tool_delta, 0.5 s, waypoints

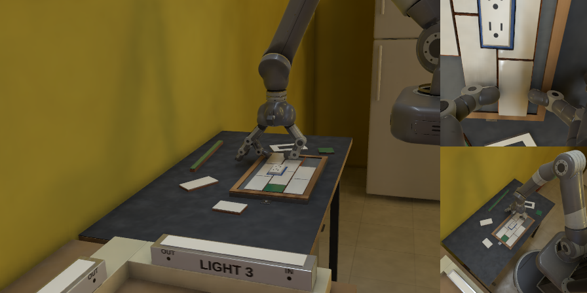R 152 438 1316, 1 100 0, -93 0 36, 39, tips 0 -32 158, 30 111 167, 0 31 160, -30 111 167. Base. Camera 462, -1 29 96, 100 5 0

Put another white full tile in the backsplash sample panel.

R500501500500500500506t500497500i500506496m500503500r500506496
